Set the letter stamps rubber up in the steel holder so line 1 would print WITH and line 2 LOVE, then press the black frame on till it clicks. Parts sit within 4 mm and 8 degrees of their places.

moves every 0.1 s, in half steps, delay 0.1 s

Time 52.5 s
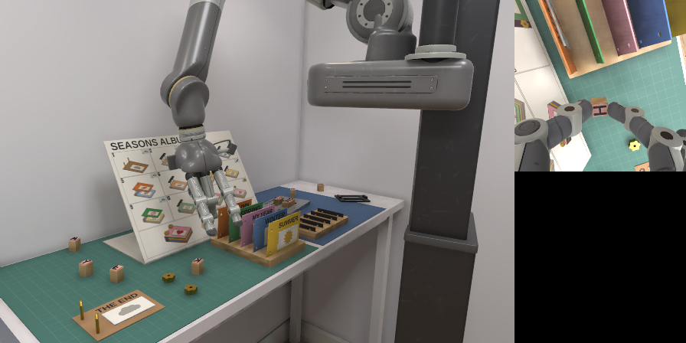C512 R471569455515599501540494409017t500478675i530609668m500519678r470610669e490414492

R505450610485578494500i500492504e581456557
R536462610482574494500i500491504e581462555
R558474608481568492500e583472556
R576486601479562494500e584482555
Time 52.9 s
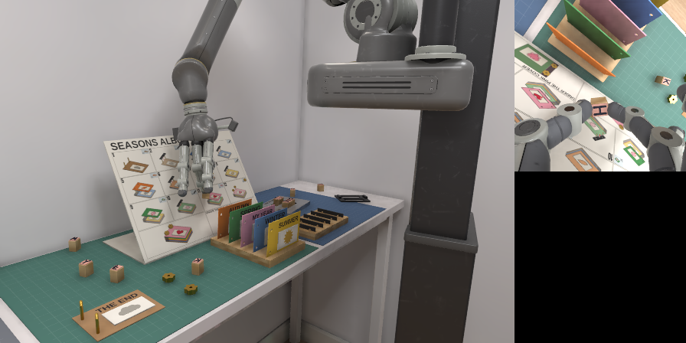C512 R471558477514597481483484403017t500478675i530599674m500518678r470602674e508405507

R588492591476558496500e586488551
R596496582479556499500e588492547
R599500579480554501500e584496542
R601502575483552504500e580498535
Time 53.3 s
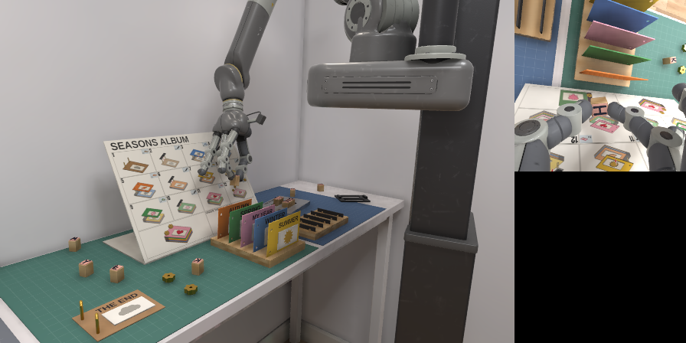C512 R489556498503592461441470425017t500478675i530595675m500518678r470602674e528402518

R603504571487554506500e581498529
R600504565492558506500e582498523
R598506562497558505500e596500522
R595514564501566502500e610504521
